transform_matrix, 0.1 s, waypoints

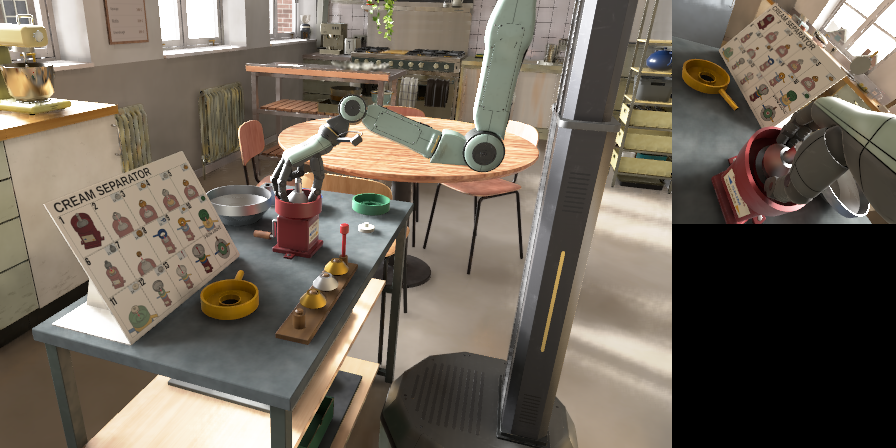R 535 144 151, 8 6 -99, 83 54 10, 54, tips 20 19 149, 31 91 150, 8 92 150, -14 51 67. Base. Camera 64 1337 599, 27 -88 -38, -95 -30 3
matrix: -0.548 0.832 0.083 0.535 0.836 0.545 0.063 0.144 0.008 0.104 -0.995 0.151; gripper: 0.054; thumb: 0.020 0.019 0.149; index: 0.031 0.091 0.150; middle: 0.008 0.092 0.150; ring: -0.014 0.051 0.067
base: 0.000 0.000 0.000

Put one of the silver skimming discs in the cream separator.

matrix: -0.548 0.832 0.083 0.535 0.836 0.545 0.063 0.144 0.007 0.104 -0.995 0.151; gripper: 0.056; thumb: 0.020 0.018 0.149; index: 0.031 0.092 0.150; middle: 0.008 0.094 0.150
